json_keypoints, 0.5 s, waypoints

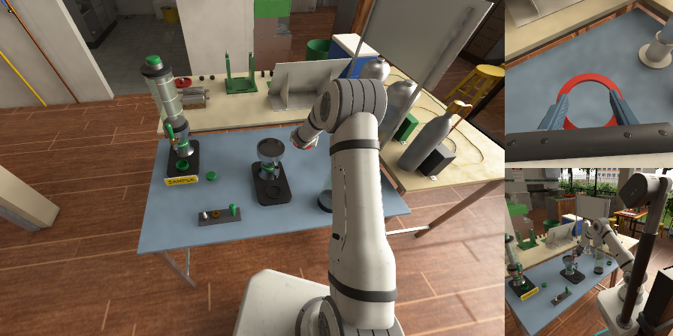R 773 132 879, 72 -5 -69, -7 -100 0, 60. Base. Camera -2 170 1544, 63 17 -76, 26 -96 0
{"arm": {"points": [686.8, 138.1, 961.3, 776.2, 171.9, 878.5, 770.7, 92.2, 878.6]}, "base": [0.0, 0.0, 0.000]}

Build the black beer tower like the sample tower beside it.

{"arm": {"points": [625.2, 181.2, 1052.0, 715.1, 218.2, 968.8, 707.8, 129.4, 969.1]}, "base": [0.2, 0.0, -0.001]}
